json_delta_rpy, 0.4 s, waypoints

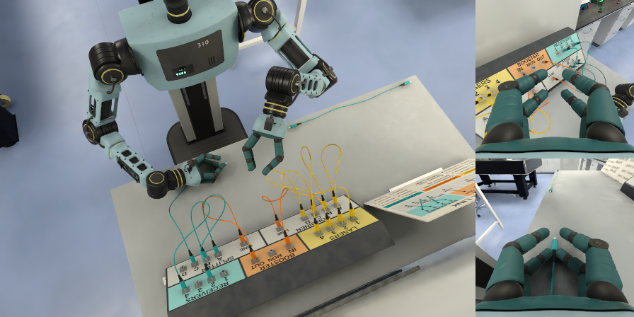R 364 -37 28, -9 94 -33, 100 9 0, 14, tips 19 -15 131, 19 15 131, -19 9 129, -19 -11 130. L 522 41 300, 66 -56 -50, -64 -76 0, 20, tips 19 18 131, 19 -18 131, -19 -18 131, -19 18 132. Base. Camera 794 -105 1075, -37 12 -92, 38 93 -3

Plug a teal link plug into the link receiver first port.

{"right": {"position": {"x": 3.8, "y": -10.4, "z": 94.3}, "rotation": {"roll": -2.6, "pitch": 0.3, "yaw": -0.6}, "thumb": {"thumb_x": 0.0, "thumb_y": -0.2, "thumb_z": 0.1}, "index": {"index_x": 0.0, "index_y": 0.4, "index_z": 0.1}, "middle": {"middle_x": -1.0, "middle_y": -5.0, "middle_z": -1.9}, "ring": {"ring_x": -5.0, "ring_y": 5.7, "ring_z": -2.1}}, "left": {"position": {"x": -0.1, "y": -0.2, "z": 0.2}, "middle": {"middle_x": 0.0, "middle_y": 0.6, "middle_z": -0.2}, "ring": {"ring_x": 0.0, "ring_y": -0.2, "ring_z": -0.1}}, "base": {"forward": 0.0, "left": 0.1, "turn_left": 0.0}}
